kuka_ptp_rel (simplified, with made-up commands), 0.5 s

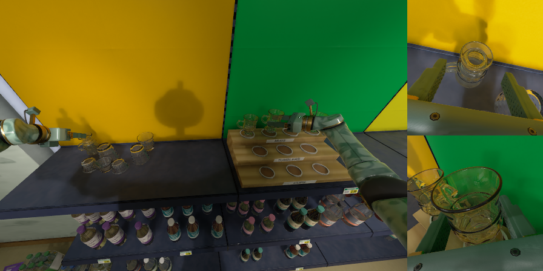R joints 53 41 -22 48 -90 75 -95, 646 -374 166, 66 71 -26, 73 -68 1, 63. L joints 64 65 -62 68 -114 47 -12, 614 542 136, 77 0 -64, 0 -100 0, 75. Torso joints 647. Base. Camera 99 -6 500, 80 -5 -60, -6 -100 0

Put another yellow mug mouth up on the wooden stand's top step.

R: PTP_REL {A1 1.02, A2 -1.08, A3 -1.37, A4 -4.31, A5 0.06, A6 1.92, A7 -3.83}
R: GRIP(52.7)
L: PTP_REL {A1 1.33, A2 -10.03, A3 0.58, A4 -15.62, A5 3.73, A6 -2.05, A7 -9.33}
